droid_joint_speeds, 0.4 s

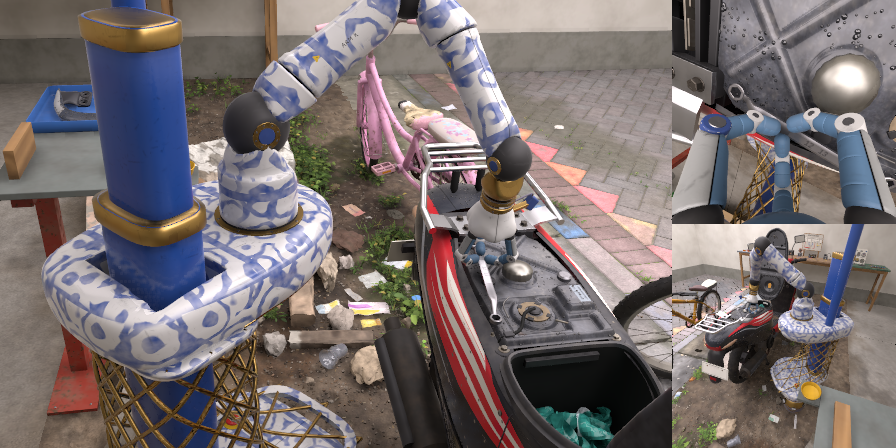R joints 25 46 -38 113 62 50 36, 351 -305 28, 21 18 -96, -74 -61 -27, 11, tips 0 -13 130, 13 5 132, -13 5 132. Torso joints 480. Base. Camera -671 -775 705, 68 55 -49, 64 -76 3

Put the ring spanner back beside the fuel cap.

[0.00, 0.00, 0.00, 0.00, 0.00, 0.00, 0.00, 0.80, 0.000, -0.023, 0.004, 0.028, 0.015, 0.005, -0.028, 0.016, 0.005, 0.000, 0.000, 0.000, 0.000]
